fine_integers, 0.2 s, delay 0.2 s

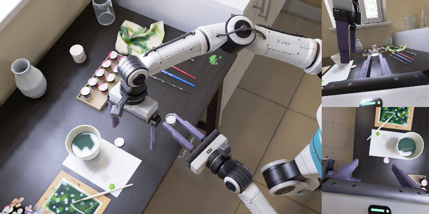R 651 -238 98, 16 16 -97, 67 -74 -1, 128. L 535 -253 78, 50 -86 0, -86 -50 0, 28. Camera 616 278 1138, -5 -49 -87, -97 25 -8
65083,-23823,9790,-28349,-10885,-3168,12791,53465,-25308,7834,15903,-9109,15831,2789

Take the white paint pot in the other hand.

67245,-23998,3884,-28416,-11656,-2418,12791,53447,-25318,7868,15891,-9123,15847,1802
